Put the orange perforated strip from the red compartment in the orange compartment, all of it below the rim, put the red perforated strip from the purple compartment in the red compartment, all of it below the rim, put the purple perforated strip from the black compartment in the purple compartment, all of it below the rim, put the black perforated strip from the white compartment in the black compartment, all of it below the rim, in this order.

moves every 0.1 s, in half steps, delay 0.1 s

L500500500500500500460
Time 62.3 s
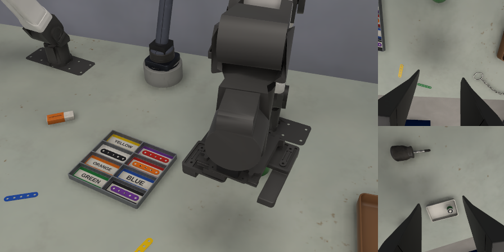C541 R365628427500600499588499453075 L517619360499600499589500455075

L490500502498510501460
L474498506492526501461
L454504518490548502500
L433510531488570503500
L415524545487588501500
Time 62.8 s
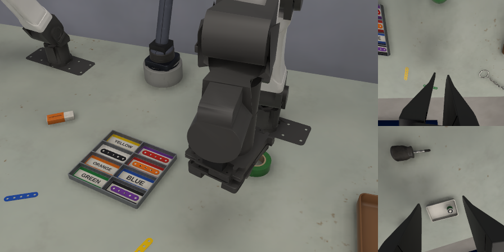C541 R365628427500600499588499453075 L513619362499600498583500445020

L398538558489602500500
L387552569489612500500
L380566576489620500500
L379578580492622501500
L379586580492620501500
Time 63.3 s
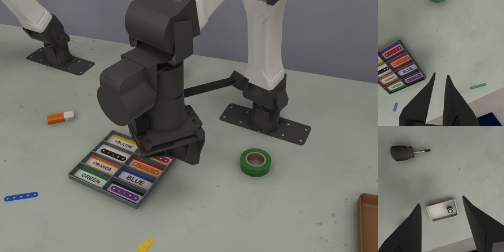C541 R365628427500600499588499453075 L494628378498600498535499406020

L385590578494614500500
L393586573494604500500
L409578562496590500500
L425566549496574501500
L446554532496554501500
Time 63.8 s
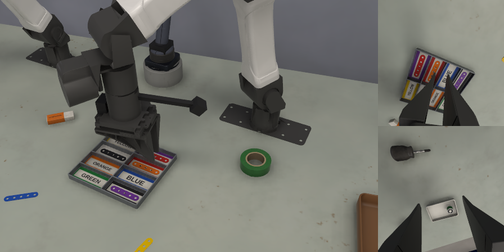C541 R365628427500600499588499453075 L475645397500600500466500406020

L469546514
L484534502496518501500
hold
hold
hold
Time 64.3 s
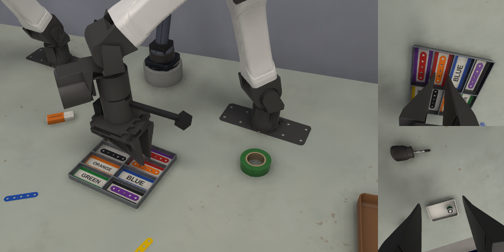C541 R365628427500600499588499453075 L471651400500600499454499411020

L496506495
L496512500499500503500
L494520502500496504500
L494528502501496504500
L494532502
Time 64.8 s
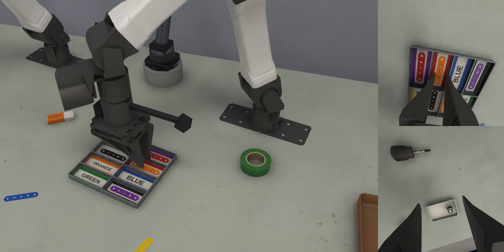C541 R365628427500600499588499453075 L471652400499600499454499411020

L494530502
L497524503
L496516501501498504500
hold
hold
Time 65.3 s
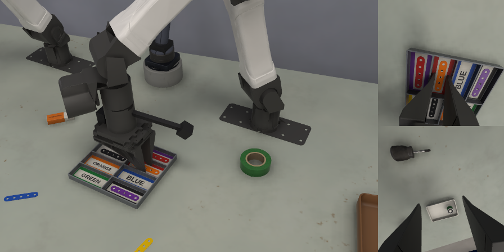C541 R365628427500600499588499453075 L472656400499600500454499411020

L494506502501498502494
hold
hold
L494506502501498502495
hold
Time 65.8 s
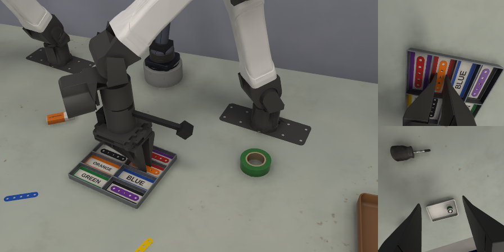C541 R365628427500600499588499453075 L472656400499600499454499411012

L496506501501498502496
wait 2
L496504501
L503490501502498499500
L508476503
L507464501502500499500
L508458503
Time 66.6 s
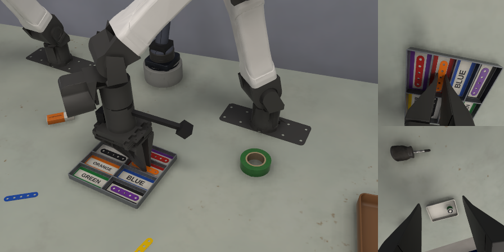C541 R365628427500600499588499453075 L472654400499600499454499411011

L506468504
hold
hold
L506494504
L501496504
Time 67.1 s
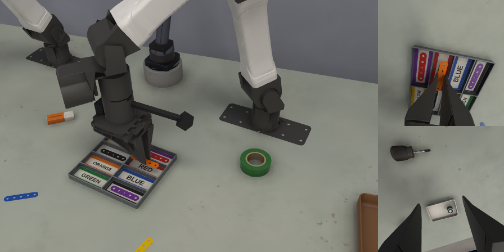C541 R365628427500600499588499453075 L472651400499600499454499411011

L491496510502498495500
L474498517504498490500
L441500519504496490500
L412502518
L396506514502496499500
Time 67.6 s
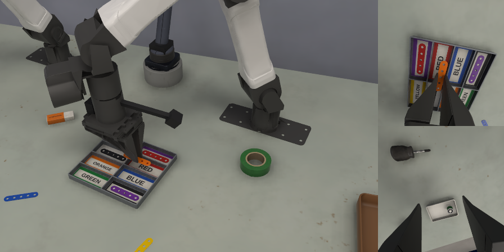C541 R365628427500600499588499453075 L464650401502600500453501412011

L396510509501496504500
L422522505500496506500
L451532502500496506500
L479532502
L492528501501496502500
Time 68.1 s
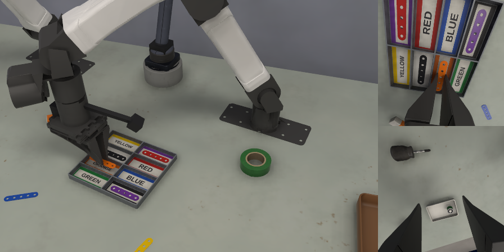C541 R365628427500600499588499453075 L450654402499600500454500411011

hold
hold
L496508501
L496506501500498500500
hold
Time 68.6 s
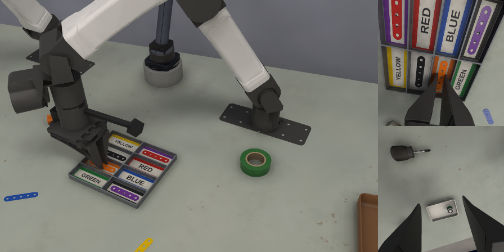C541 R365628427500600499588499453075 L449656402499600500454500411011

hold
L498502501500498500510
L498502501500498500505
hold
hold
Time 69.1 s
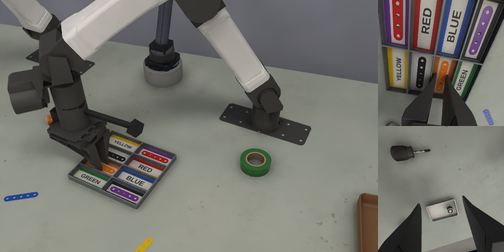C541 R365628427500600499588499453075 L449656402499600500454500411016

L498498501
L500478500
L504454499501498502504
L511446500500498504500
L525450503497498508500
L551466510497500508500
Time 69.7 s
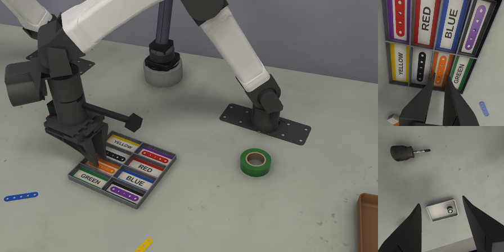C541 R365628427500600499588499453075 L449651401496600499455498411020

L575480515
L591492518497502503500
L598500519
L594510519496502501500
L581518515496502501500
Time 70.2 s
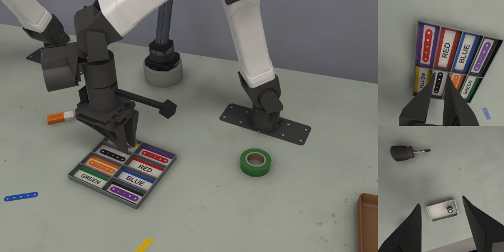C541 R365628427500600499588499453075 L466648405496600499455497411020

L555524508497502499500
L531526503499502498500
L510520498
L500512496
hold
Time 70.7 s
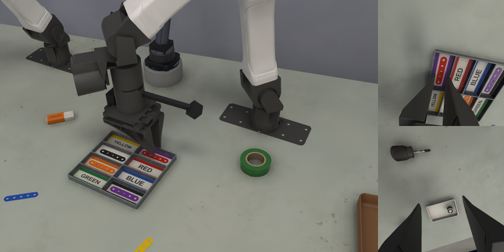C541 R365628427500600499588499453075 L476652408499600499455499411020

hold
L489516500
L486528503501502504500
L489534504501502502500
L493532503503502501500
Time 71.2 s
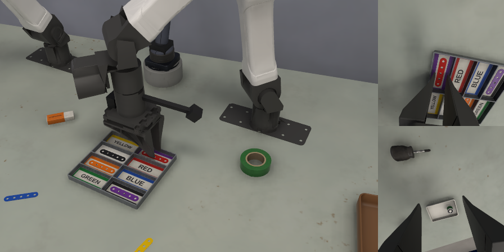C541 R365628427500600499588499453075 L476654408499600499455499411020

hold
hold
hold
L494508502501502502494
hold
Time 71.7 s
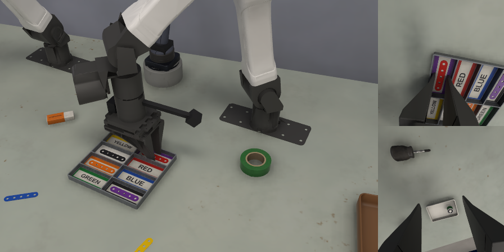C541 R365628427500600499588499453075 L476656408499600500454499411014

L494508502501502502495
hold
L494506502503500501496
hold
L499498503
L506484504504500499500
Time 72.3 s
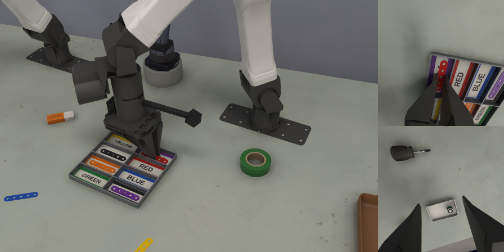C541 R365628427500600499588499453075 L476656408500600499454499411011

L509470505
L506460504
L506462504
L508474503
hold
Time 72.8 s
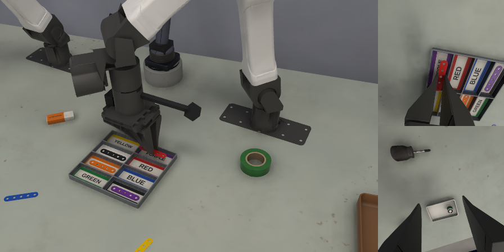C541 R365628427500600499588499453075 L475652408499600500455499411011

hold
L505496502502500499500
hold
hold
L497498486502502499500
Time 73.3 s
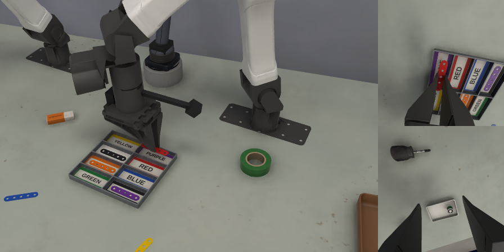C541 R365628427500600499588499453075 L476650408500600500455500411011

L491498471
L473502455501502502500
L462510448498502505500
L469524459
L481534473
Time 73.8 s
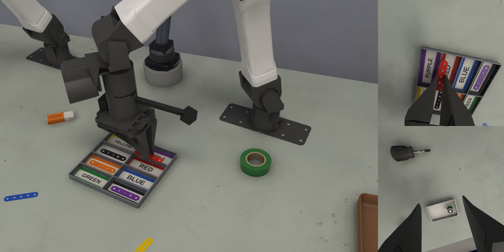C541 R365628427500600499588499453075 L473651402499600500456500410011

L492534486498504501500
L498528494
L497518497
hold
hold
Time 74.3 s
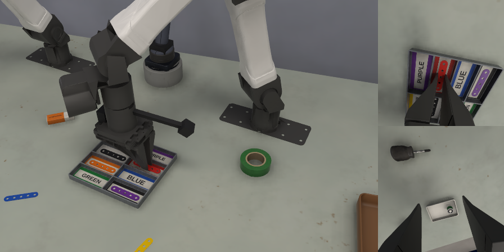C541 R365628427500600499588499453075 L472656400499600500456500410011

hold
L497504497500502500510
L499504496500502500505
hold
hold
L499498498
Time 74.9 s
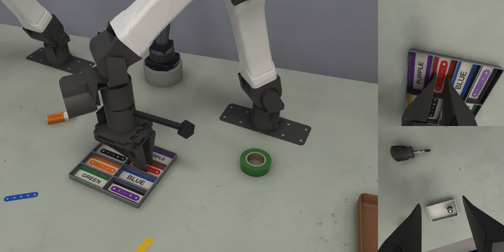C541 R365628427500600499588499453075 L472656400499600500456500410016

L508478503501502497500
L516460502501504493504
L511456489
L503464469503504490500
L487480445501504491500
L469492426
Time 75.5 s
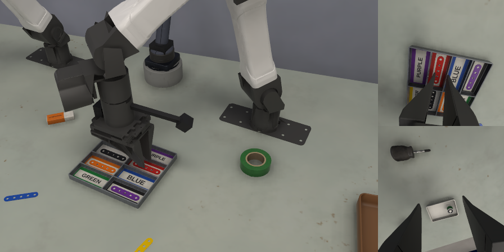C541 R365628427500600499588499453075 L472651398500600500456500410020

L457498420499504498500
L453504424496504501500
L464510443497504503500
L478514466496504501500
L489512483
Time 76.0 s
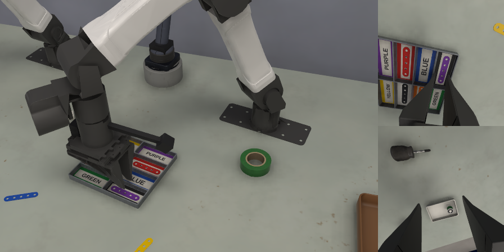C541 R365628427500600499588499453075 L463651384499600499456499410020

L493508492498504501500
hold
hold
L494516496496504501500
L493528499497506503500
L496534501498506501500
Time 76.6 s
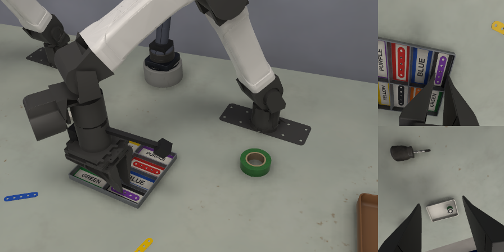C541 R365628427500600499588499453075 L463652384499600499455498411020

L497532499498504501500
L495522498
hold
hold
L497506497498502501494
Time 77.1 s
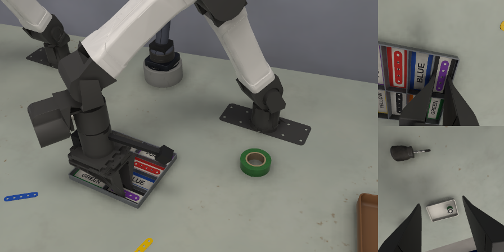C541 R365628427500600499588499453075 L463656384500600499454499411020

hold
L495506498499502503494
hold
L492506497501502502496
hold
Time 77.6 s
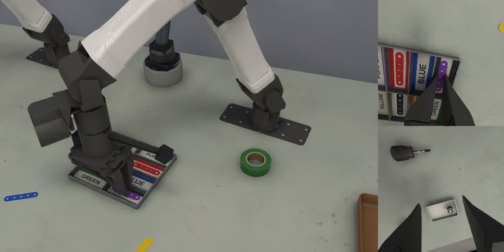C541 R365628427500600499588499453075 L464656384501600498454498411012

L493504499501502504496
L500490504503502501500
L506474509
L504462509
L503456507
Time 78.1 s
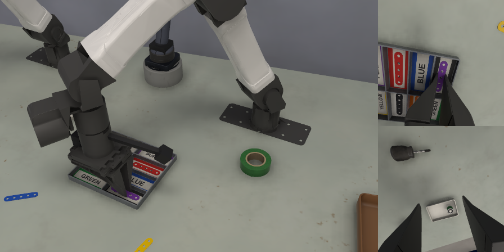C541 R365628427500600499588499453075 L464656384500600498454498411011

L504466505
hold
hold
hold
L505488517501498502500
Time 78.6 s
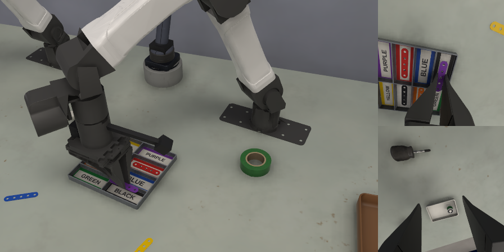C541 R365628427500600499588499453075 L464651384500600498454498411011

L505482535500496506500
L515480559499494509500
L523486579500492511500
L533496593
L539506598503494507500
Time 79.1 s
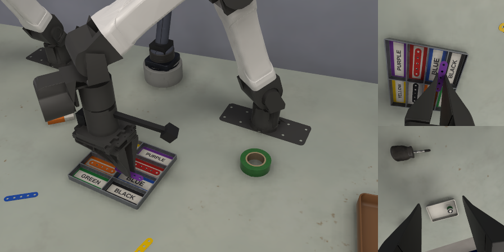C541 R365628427500600499588499453075 L466648391498600498454497411011

L537514588
L533522573
L522534549501494502500
L513542527501496502500
L504540511500496500500
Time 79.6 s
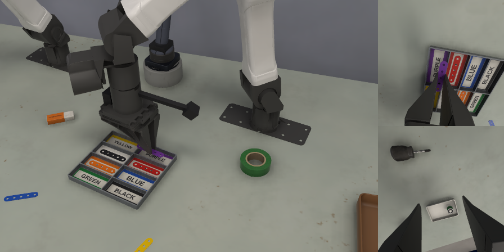C541 R365628427500600499588499453075 L475651407498600499454499411011

L499532503500496500500
L496522500
hold
L496506500501498502500
hold
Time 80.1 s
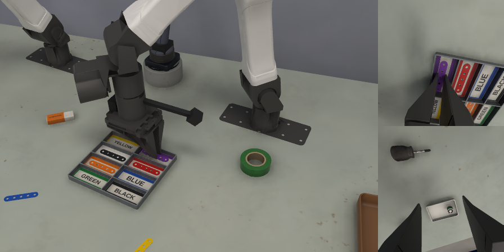C541 R365628427500600499588499453075 L476656409499600500455500411011

hold
L498502501501498502510
L498502501501498502505
L500498500
L510480503501498497500
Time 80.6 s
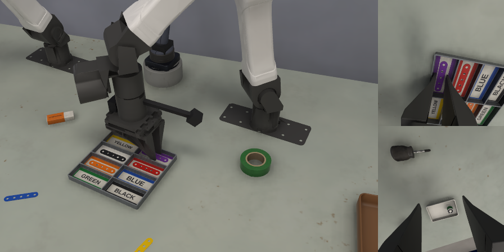C541 R365628427500600499588499453075 L476656408499600500455500411016

L516462507502498495504
L500458511503498490500
L478468515
L443482514
L412492511501496493500
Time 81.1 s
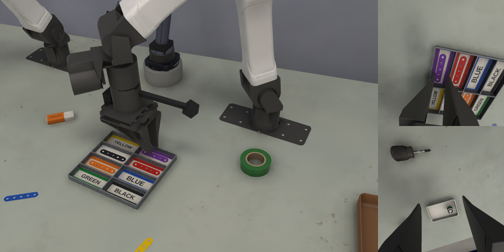C541 R365628427500600499588499453075 L472651409501600500454501411020

L392498504497496499500
L392504500497496503500
L420508499495496504500
L452512498497496503500
L480510497
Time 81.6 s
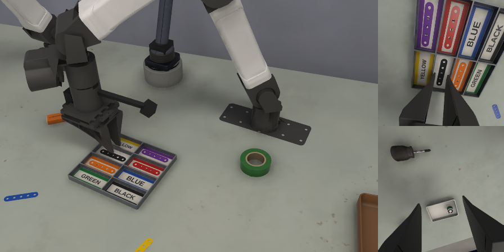C541 R365628427500600499588499453075 L454651410498600499454499411020

L492506497498496501500
hold
hold
L497516497501498502500
L497528497
L500536500503498501500
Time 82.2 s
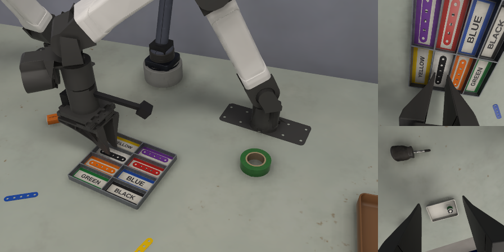C541 R365628427500600499588499453075 L453652409498600499455499411020

L501532502
hold
hold
L494508500
hold
L494508500501498502494
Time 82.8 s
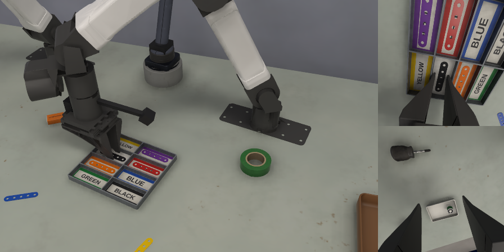C541 R365628427500600499588499453075 L454656410499600500455499411020

hold
L494508500501498502495
hold
L494508502501498502496
hold
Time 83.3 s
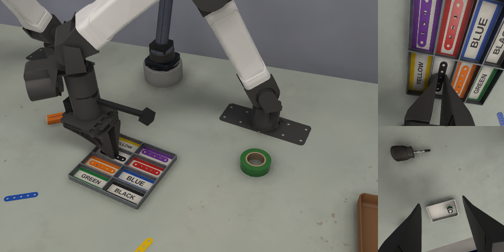C541 R365628427500600499588499453075 L454656409499600500455499411011

L496504501
L503490503502498499500
L508474503
L508462503502500499500
L508456503
L508466503
hold
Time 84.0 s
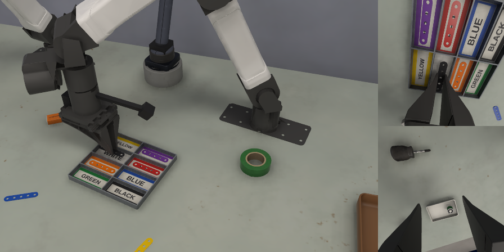C541 R365628427500600499588499453075 L454651409498600499455499411011

hold
hold
L509488484502502499500
L512482461501506502500
L520480432
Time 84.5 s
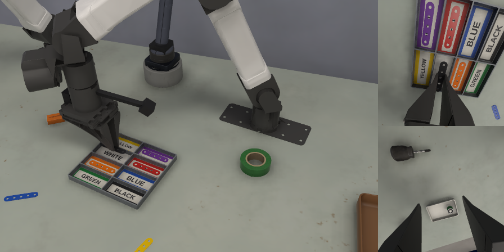C541 R365628427500600499588499453075 L455650408499600500456500410011

L528484409
L532496397
L532506392
L525512400499508503500
L516520416
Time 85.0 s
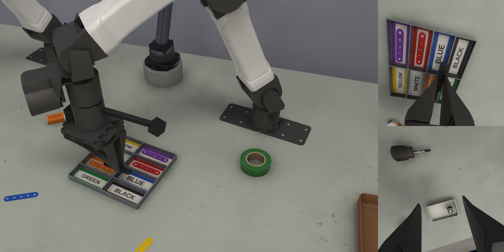C541 R365628427500600499588499453075 L461649391498600500457499410011

L508530445
L501538470499506503500
L500538489
L499532498500504500500
L497522499
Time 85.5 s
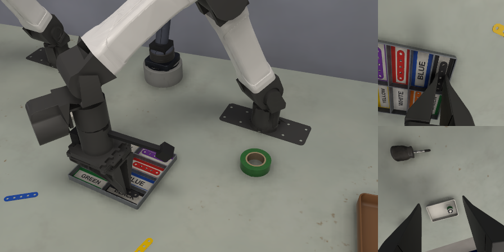C541 R365628427500600499588499453075 L464654383499600500455499411011

hold
hold
hold
L497504499501502502510
L497504499501502502505
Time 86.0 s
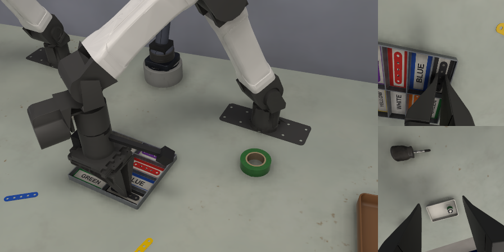C541 R365628427500600499588499453075 L464656383499600499455499411013

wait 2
L498498501500502500500
L510480509502502495500
L523456515507502491500
L535424516508502488500
L541394516507502486540
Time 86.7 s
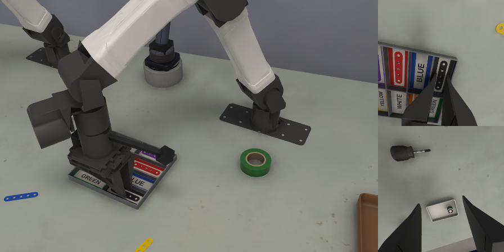C541 R365628427500600499588499453075 L464653383500600500455500411016

L541374512506502487540
L540364503504502490540
L535372497501502493523
L530392494499502496500
L525426499
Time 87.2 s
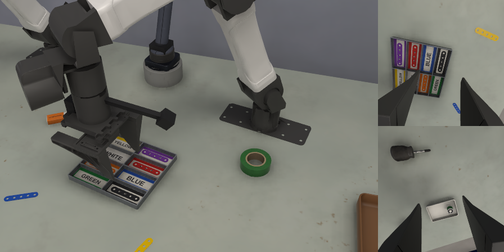C541 R365628427500600499588499453075 L466631382499600499456499410075

L522458502
hold
hold
hold
hold
